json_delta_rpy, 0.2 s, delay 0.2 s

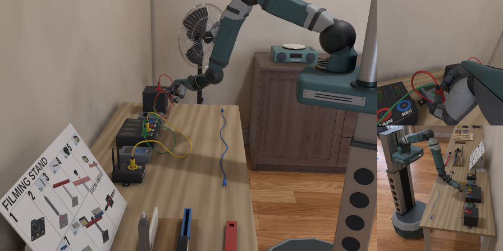R 707 -13 134, 48 34 -81, 80 -56 24, 3, tips 18 33 106, 18 59 108, 7 45 63. Base. Camera -105 1453 698, 41 -83 -38, -90 -44 1

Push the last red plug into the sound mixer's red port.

{"arm": {"position": {"x": 12.4, "y": 18.9, "z": -3.3}, "rotation": {"roll": 7.3, "pitch": -0.8, "yaw": -2.7}, "grip": 0.00, "index": {"index_x": 0.0, "index_y": -1.0, "index_z": 0.0}}}
